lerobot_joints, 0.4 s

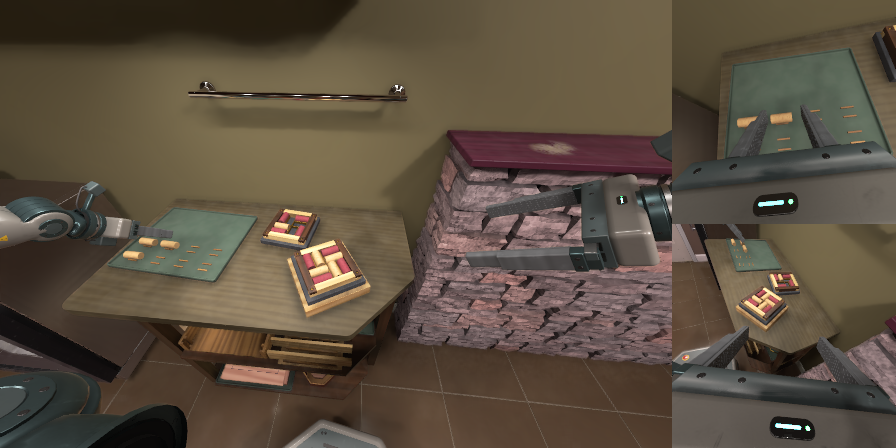R joints 56 52 -18 137 -83 86 7, 475 -166 1098, 35 68 -65, 92 -39 8, 128. L joints 50 107 -72 111 -103 28 23, 490 677 892, 65 6 -75, 10 -99 0, 62. Torso joints 633. Base. Camera 135 21 1367, 73 18 -66, 24 -97 0
{"right_j1.pos": 56.5, "right_j2.pos": 51.6, "right_j3.pos": -18.3, "right_j4.pos": 137.3, "right_j5.pos": -83.3, "right_j6.pos": 85.9, "right_j7.pos": 6.8, "right_grip.pos": 100, "left_j1.pos": 50.2, "left_j2.pos": 106.5, "left_j3.pos": -71.5, "left_j4.pos": 111.2, "left_j5.pos": -103.3, "left_j6.pos": 28.0, "left_j7.pos": 23.4, "left_grip.pos": 48, "t1.pos": 633.1, "forward.pos": 0.0, "left.pos": 0.0, "turn_left.pos": 0.0}

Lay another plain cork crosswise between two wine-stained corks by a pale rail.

{"right_j1.pos": 56.3, "right_j2.pos": 51.6, "right_j3.pos": -18.3, "right_j4.pos": 137.3, "right_j5.pos": -83.4, "right_j6.pos": 85.8, "right_j7.pos": 6.6, "right_grip.pos": 100, "left_j1.pos": 53.6, "left_j2.pos": 109.0, "left_j3.pos": -81.0, "left_j4.pos": 99.6, "left_j5.pos": -77.2, "left_j6.pos": 22.9, "left_j7.pos": -6.8, "left_grip.pos": 48, "t1.pos": 634.4, "forward.pos": 0.0, "left.pos": 0.0, "turn_left.pos": 0.0}
